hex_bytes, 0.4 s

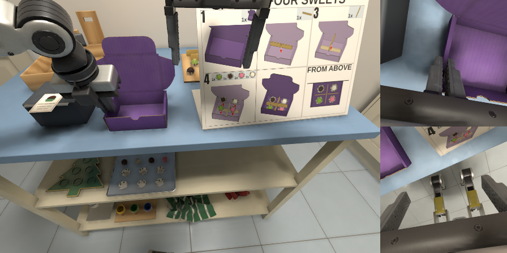R 36 117 281, 0 100 0, 99 0 -11, 110. L -210 267 332, -3 95 31, 100 0 8, 6. Base. Camera 315, 0 71 70, 100 0 0

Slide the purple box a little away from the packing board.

80080080080080080000077A79F7E1800800800F27800800800
